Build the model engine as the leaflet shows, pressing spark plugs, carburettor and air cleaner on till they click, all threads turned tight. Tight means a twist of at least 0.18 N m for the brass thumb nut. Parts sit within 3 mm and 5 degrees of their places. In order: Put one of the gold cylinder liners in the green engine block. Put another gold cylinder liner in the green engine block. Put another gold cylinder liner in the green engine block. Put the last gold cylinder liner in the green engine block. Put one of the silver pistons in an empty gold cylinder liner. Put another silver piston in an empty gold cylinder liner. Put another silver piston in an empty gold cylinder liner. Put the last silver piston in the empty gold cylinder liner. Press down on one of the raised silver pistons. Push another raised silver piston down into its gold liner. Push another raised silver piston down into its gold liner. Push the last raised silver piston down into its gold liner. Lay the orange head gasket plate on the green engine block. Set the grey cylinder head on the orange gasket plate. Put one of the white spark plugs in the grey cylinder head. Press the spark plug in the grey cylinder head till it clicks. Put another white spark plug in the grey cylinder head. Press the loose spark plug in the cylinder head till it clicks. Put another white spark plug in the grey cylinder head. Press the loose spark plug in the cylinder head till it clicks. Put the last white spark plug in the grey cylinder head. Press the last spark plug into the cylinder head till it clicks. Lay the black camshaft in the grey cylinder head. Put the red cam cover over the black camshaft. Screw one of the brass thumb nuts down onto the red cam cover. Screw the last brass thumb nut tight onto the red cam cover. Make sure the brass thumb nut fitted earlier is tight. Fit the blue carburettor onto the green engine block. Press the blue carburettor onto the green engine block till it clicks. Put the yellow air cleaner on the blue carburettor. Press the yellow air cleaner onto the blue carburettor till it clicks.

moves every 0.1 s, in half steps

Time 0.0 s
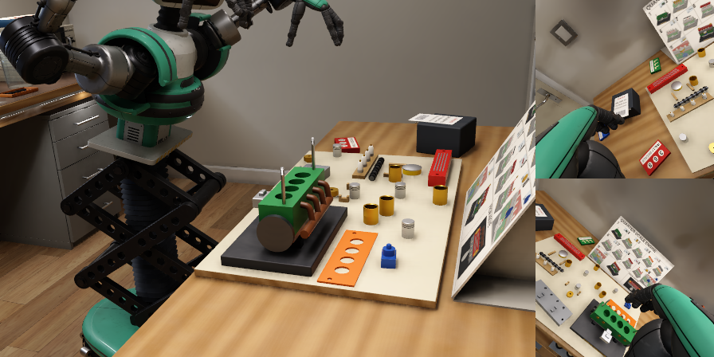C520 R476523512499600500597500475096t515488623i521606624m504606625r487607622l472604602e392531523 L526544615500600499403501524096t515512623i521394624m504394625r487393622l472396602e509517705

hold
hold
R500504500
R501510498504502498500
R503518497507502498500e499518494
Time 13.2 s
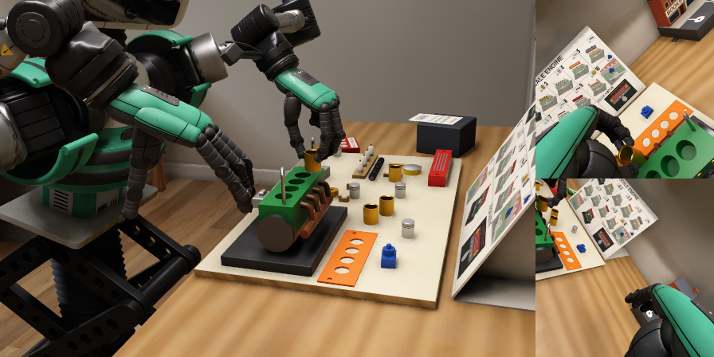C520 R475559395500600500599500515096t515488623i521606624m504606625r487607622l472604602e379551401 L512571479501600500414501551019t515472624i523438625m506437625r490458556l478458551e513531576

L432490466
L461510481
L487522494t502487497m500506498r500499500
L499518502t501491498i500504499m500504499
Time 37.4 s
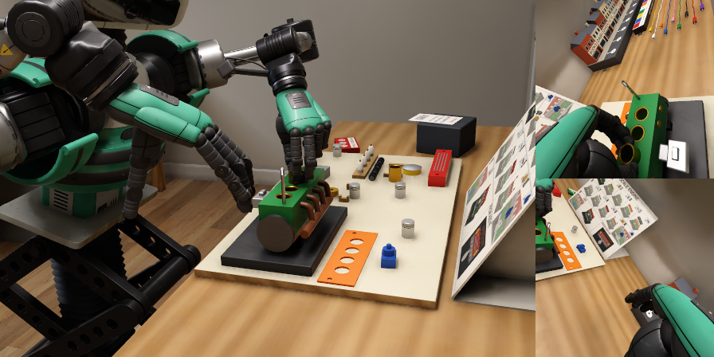C520 R475559395500600500599500515096t515488623i521606624m504606625r487607622l472604602e379551401 L508582484500600500467500594019t514471625i524436625m506437626r490457556l478458551e514543591

Lt500499500i500501500m500501500
Lt500501500i500499500m500499500
Lt500502500i500498500m500498500
Lt500502500i500497500m500497500
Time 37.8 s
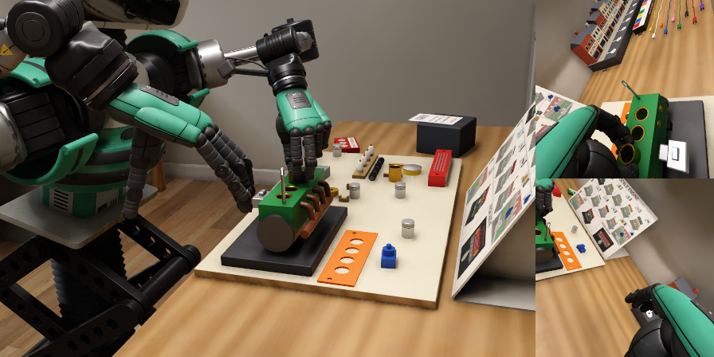C520 R475559395500600500599500515096t515488623i521606624m504606625r487607622l472604602e379551401 L508582484500600500467500594023t514473625i524435625m506435626r490457556l478458551e514543591

L499496502t500503500i500497500m500497500
L499474502t500505500i500494500m500493500r500502503l500501503
L502446501t501504500r500503504
L509424511r500502506l501502506e492466506
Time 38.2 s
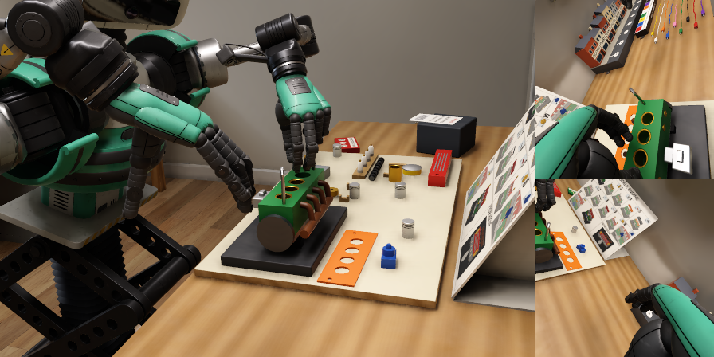C520 R475559395500600500599500515096t515488623i521606624m504606625r487607622l472604602e379551401 L509574484500600500467500594034t515478625i524429625m506428626r490459559l478459553e513541591

L522418524
L541442545r500500503l500500503
L557478563r500500502l500500502
L563514574r500500502l500500502
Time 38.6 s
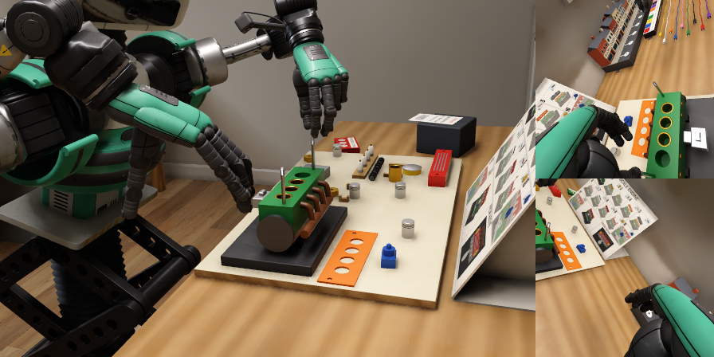C520 R475559395500600500599500515096t515488623i521606624m504606625r487607622l472604602e380551401 L516564493500600500467500594035t515478625i524428625m506428626r490460563l478460557e511539598

L562532572r500500502
L562542570500500500500r500500502e473528564
L562544570l500500501
L562542570r500500501
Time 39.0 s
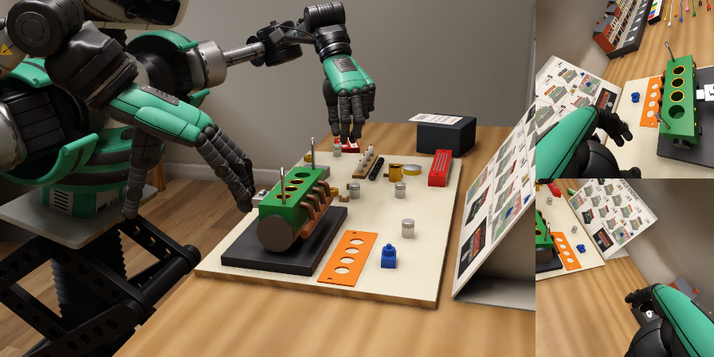C520 R475559395500600500599500515096t515488623i521606624m504606625r487607622l472604602e379551401 L532574511500600500467500594035t515478625i524428625m506428626r490460565l478461559e505545612

L562544570
L562544570
L560542568
L560542568
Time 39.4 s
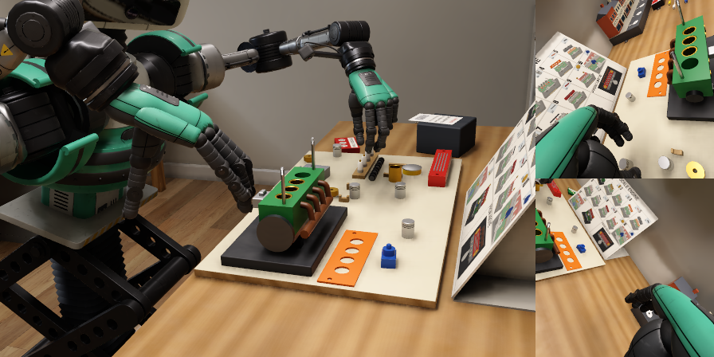C520 R475559395500600500599500515096t515488623i521606624m504606625r487607622l472604602e379551401 L546583526500600500467500594035t515478625i524428625m506428626r490460566l478461559e499551620

L562542570500498500500
L562544570e482508519
L559542567e484504516
L549534559
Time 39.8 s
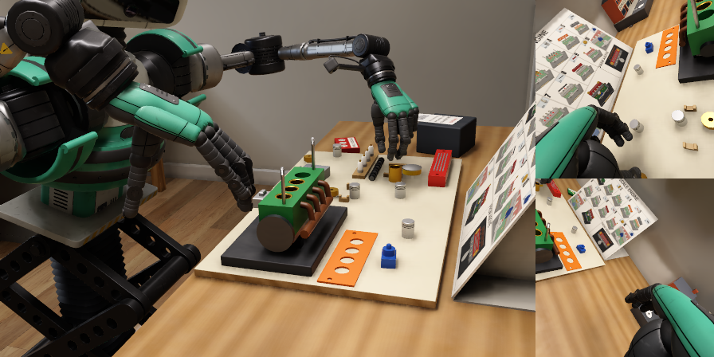C520 R475559395500600500599500515096t515488623i521606624m504606625r487607622l472604602e379551401 L559593541499600500467500594035t515478625i524428625m506428626r490460566l478461560e496553624

L538530545
L522514524
hold
L500498500
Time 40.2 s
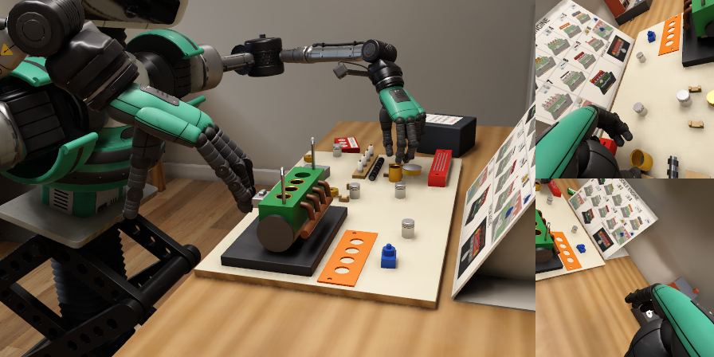C520 R475559395500600500599500515096t515488623i521606624m504606625r487607622l472604602e379551401 L563596546499600500467500594035t515478625i524428625m506428626r490460566l478461560e495554625

hold
L500500500
L499508502
L497518503
L497524503
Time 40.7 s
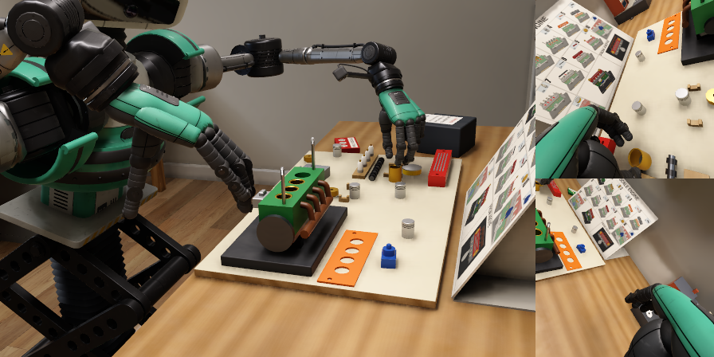C520 R475559395500600500599500515096t515488623i521606624m504606625r487607622l472604602e379551401 L562598546499600500467500594035t515478625i524428625m506428626r490460566l478461560e495555625

L499526502
L500524500
L500518500
hold
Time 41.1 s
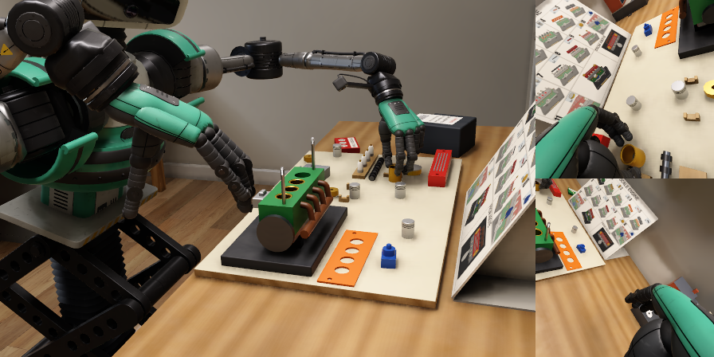C520 R475559395500600500599500515096t515488623i521606624m504606625r487607622l472604602e379551401 L562603546499600500467500594035t515478625i524428625m506428626r490460566l478461560e495556625

hold
hold
Lt500494500i500505500m500506500
hold
Lt500494500i500506500m500506500
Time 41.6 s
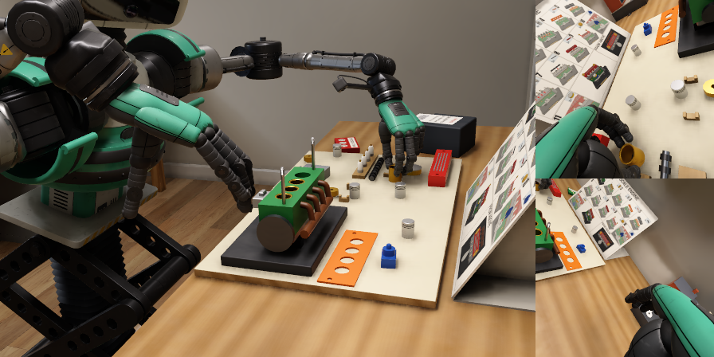C520 R475559395500600500599500515096t515488623i521606624m504606625r487607622l472604602e379551401 L562603546499600500467500594027t515474625i524432626m506432626r490460566l478461560e495556625

Lt500494500i500506500m500507500
Lt500495500i500506500m500506500
Lt500499499i500501499m500502499
Lt500493498i499502499m500503498
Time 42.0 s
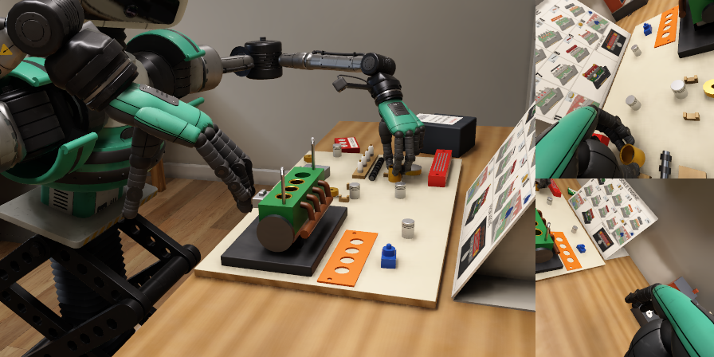C520 R475559395500600500599500515096t515488623i521606624m504606625r487607622l472604602e379551401 L562603546500600500467500594021t515473625i524436626m506436627r490460566l478461560e495556625

Lt501487496i499504498m500505497r500500497l501500498
Lt501483495i499507498m500507497
Lt501485496i499507498r500500497l501500497
L498492499r500500497
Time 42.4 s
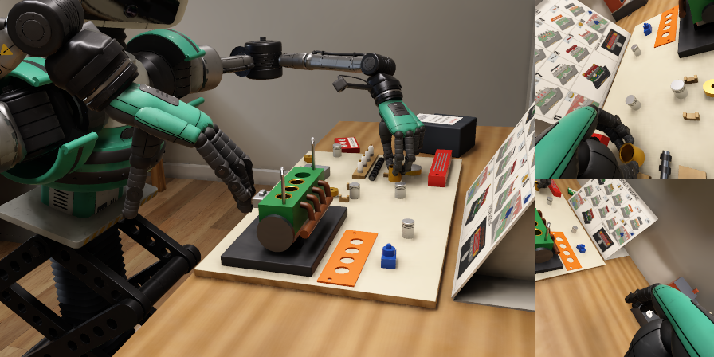C520 R475559395500600500599500515096t515488623i521606624m504606625r487607622l472604602e379551401 L562603546499600500467500594019t516470624i524436625m507436626r490460563l479460557e495556625

L498482499r500500497l501500498
L487466487l500500498
L469450466500504500500r500500497l500500498
L453442450498506499500
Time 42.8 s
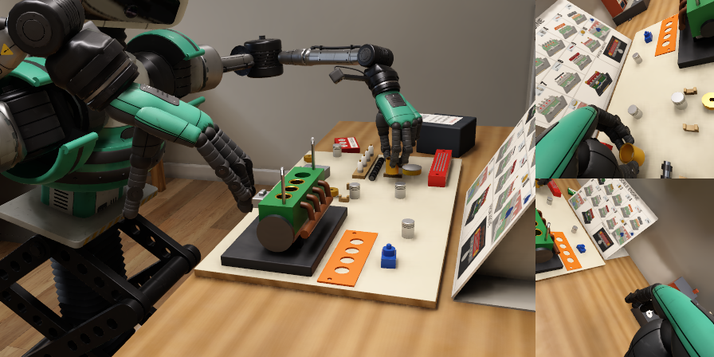C520 R475559395500600500599500515096t515488623i521606624m504606625r487607622l472604602e379551401 L559596542500600500468500595019t516470624i524436625m507436626r490460560l479460555e495555625

L443442440500506500500r500499497l500499498
L440440437500506500500e514480486
L440440437500506500500
L440438437500506500500r499499498l500499498
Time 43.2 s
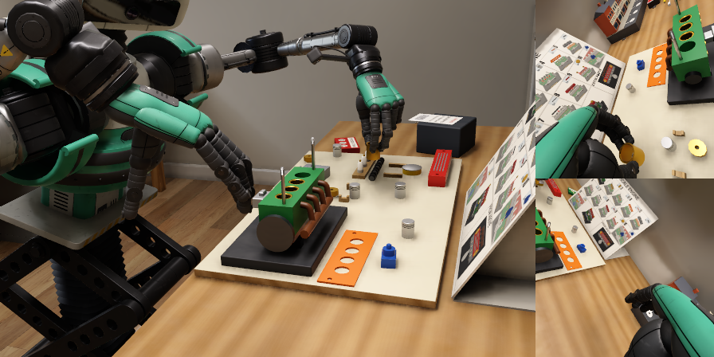C520 R475560395500600500599500515096t515488623i521606624m504606625r487607622l472604602e380552401 L547583529500600500472500596019t516470624i524436625m507436626r490459558l479459553e498551622

L439438436499506502500
L439440436499506502500
L440440437r500498499
L440440437500506500500e525468458
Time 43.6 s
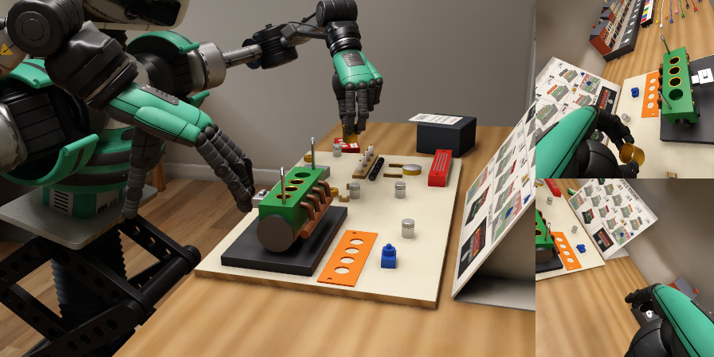C520 R475559395500600500599500515096t515488623i521606624m504606625r487607622l472604602e380551401 L533570515500600500475500597019t516470624i524436625m507436626r490458556l478459551e503547615

L442440436500506500500e524462452
L440442434500506500500e524460447
L437450435500506500500
L440478437500506500500
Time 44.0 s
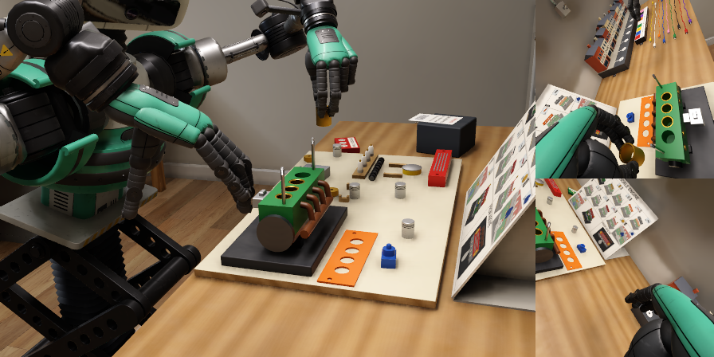C520 R475560395500600500599500515096t515488623i521606624m504606625r487607622l472604602e380552401 L520558501501600500480500598019t516470624i524436625m507436626r490457556l478459551e508538604

L448520444499506502500
L462562461
L480586483499502502500e506528499
L493580496e501524508
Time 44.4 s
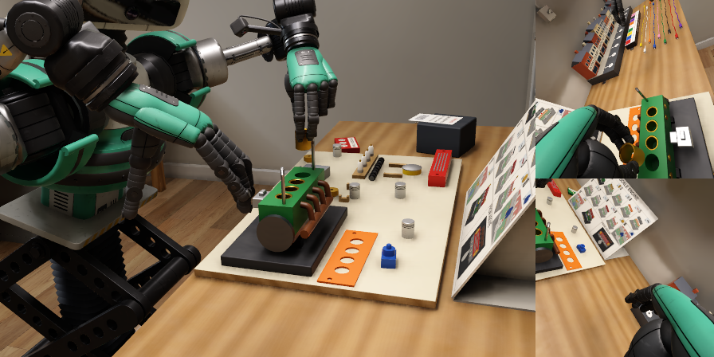C520 R475559395500600500599500515096t515488623i521606624m504606625r487607622l472604602e380551401 L512569492500600500483500599019t516470624i524436625m507436626r490457556l478459551e511541598

L497556500
L499532502
L500512500
L500502500
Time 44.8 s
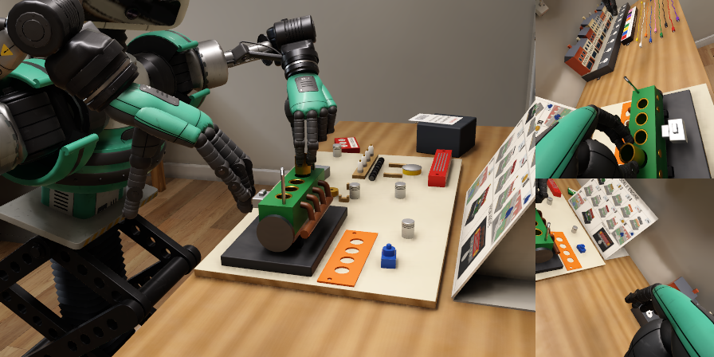C520 R475559395500600500599500515096t515488623i521606624m504606625r487607622l472604602e380551401 L511577492500600500483500599019t516470624i524436625m507436626r490457556l478459551e511544599

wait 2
L499500502
L497502503
L497506503
L500508500
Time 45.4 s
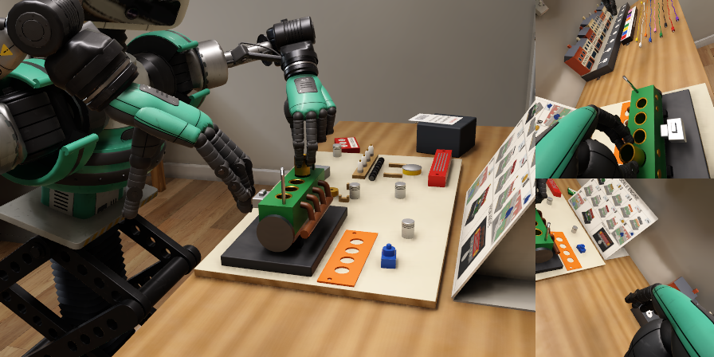C520 R475559395500600500599500515096t515488623i521606624m504606625r487607622l472604602e380551401 L511578492500600500483500599019t516470624i524436625m507436626r490457556l478459551e511544600

L501508498
L500508500
L499508502
L499510502
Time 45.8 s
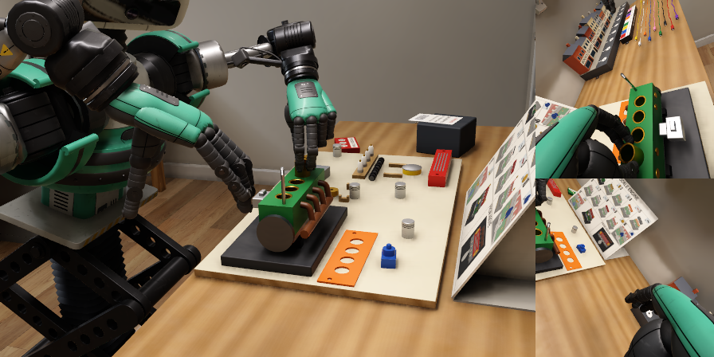C520 R475559395500600500599500515096t515488623i521606624m504606625r487607622l472604602e380551401 L511580492500600500483500599019t516470624i524436625m507436626r490457556l478459551e511545600

L499510502
L500510500
L500508500
hold
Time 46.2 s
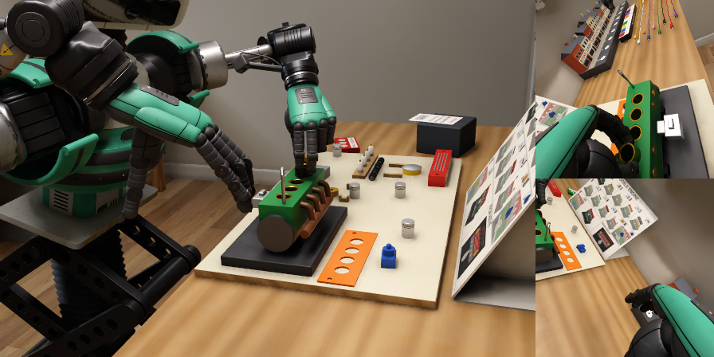C520 R475559395500600500599500515096t515488623i521606624m504606625r487607622l472604602e380551401 L511582492500600500483500599019t516470624i524436625m507436626r490457556l478459551e511546600

hold
L500498500
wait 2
Lt500490497i499505499m499506498
L500498500500502500500t500496499i500502499m500502499
Lt500501500i500499500m500499500
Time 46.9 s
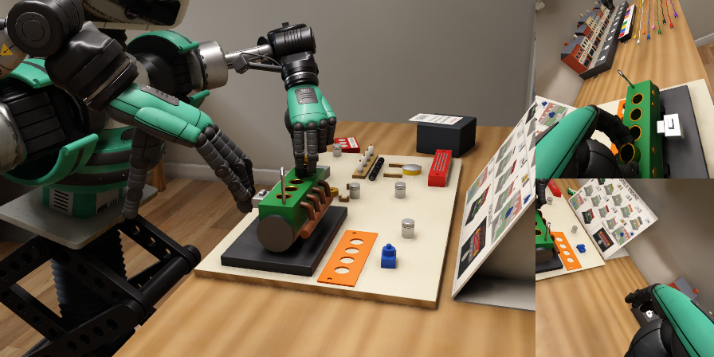C520 R475559395500600500599500515096t515488623i521606624m504606625r487607622l472604602e380551401 L511582492500600500483500599020t516471624i524436625m506436626r490457556l478459551e511546600

Lt500501500
Lt500502500i500498500m500498500
L499498502t500502500i500497500m500497500
L500484500t500505500i500494500m500493500r500501501l500501501
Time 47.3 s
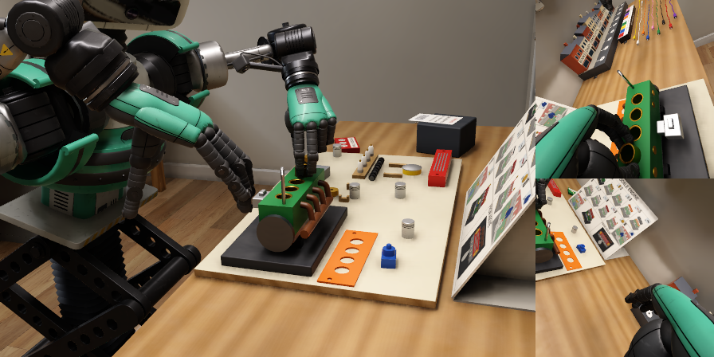C520 R475559395500600500599500515096t515488623i521606624m504606625r487607622l472604602e380551401 L511582492500600500484500599025t515473624i524433625m507433626r490457556l478459551e511546600

L500466500t500505500r500501502l501502503
L501446498m500496500r500502506l501502505
L505438497r500501504l500501503
L508456496501498498500i499500500r500502507l500500502
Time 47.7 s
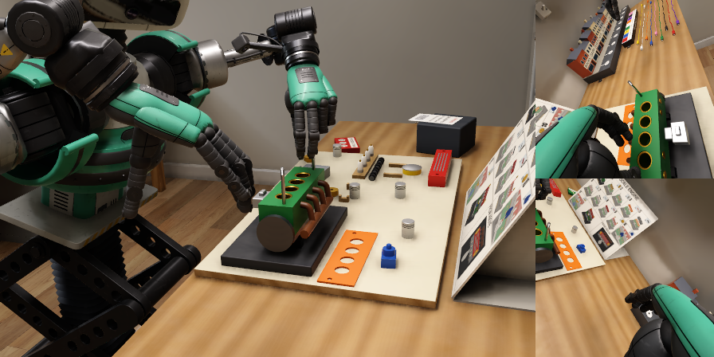C520 R475559395500600500599500515096t515488623i521606624m504606625r487607622l472604602e380551401 L512572492500600499484500599035t515478624i524428625m507428626r490459560l479461555e511542599

L508482496r500501505l500500502
L507494498500500500500r500501505
Lr500500502
Ll500500502
